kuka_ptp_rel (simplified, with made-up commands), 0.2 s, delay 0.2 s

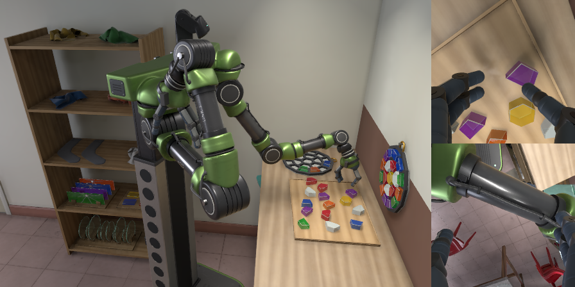R joints 29 79 129 20 115 -14, 232 -344 1447, 0 0 -100, 100 0 0, 126, tips 0 -75 146, 12 74 147, -12 74 147. L joints 39 27 76 31 -76 125, 577 556 878, 1 5 -100, 97 -26 0, 47, tips 0 33 145, 12 -32 147, -12 -32 147. Torso joints 644. Base. Camera 754 -1014 1855, -45 76 -46, 87 50 -2

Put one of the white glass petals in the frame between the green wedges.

L: PTP_REL {A1 -4.80, A2 0.69, A3 -1.59, A4 -1.11, A5 1.75, A6 0.62}
L: GRIP(47.8)
